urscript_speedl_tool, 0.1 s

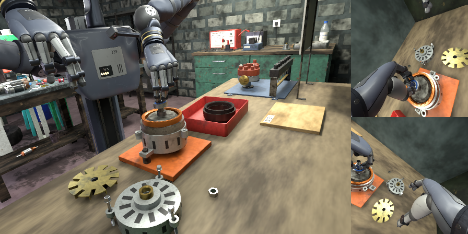R -233 72 436, 0 100 0, 80 0 -60, 94, tips 15 -8 124, 23 101 125, 6 101 125, -10 40 66, -21 39 60. L -61 163 573, 0 100 0, -31 0 95, 17, tips 16 -32 124, 24 -63 125, 6 -63 125, -10 -40 65, -21 -39 59. Camera 345, -3 37 93, 100 9 0

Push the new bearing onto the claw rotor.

speedl(in_tool([0.000, 0.000, 0.000, 0.00, 0.00, 0.00]), a=5) # right
rq_move(4) # right
set_thumb([0.000, 0.000, 0.000]) # right
set_index([0.000, 0.000, 0.000]) # right
set_middle([0.000, 0.000, 0.000]) # right
set_ring([0.000, 0.000, 0.000]) # right
set_little([0.000, 0.000, 0.000]) # right
speedl(in_tool([0.000, 0.000, 0.000, 0.00, 0.00, 0.00]), a=5) # left
rq_move(187) # left
set_thumb([0.004, -0.011, -0.005]) # left
set_index([0.000, 0.000, 0.000]) # left
set_middle([0.002, 0.013, -0.002]) # left
set_ring([0.000, 0.000, 0.000]) # left
set_little([0.000, 0.000, 0.000]) # left
